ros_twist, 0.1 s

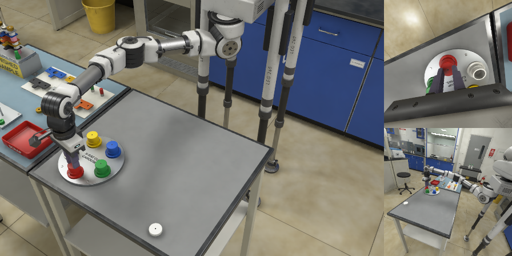R 898 -162 64, 1 -1 -100, -19 -98 0, 20. Base. Camera 1393 579 972, -62 -39 -69, -53 85 0

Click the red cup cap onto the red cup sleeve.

twist: {linear: {x: -0.001, y: 0.000, z: -0.041}, angular: {x: 0.00, y: 0.00, z: 0.00}}
gripper: {position: 0.020}
cmd_vel: {linear: {x: 0.000, y: 0.000}, angular: {z: 0.00}}
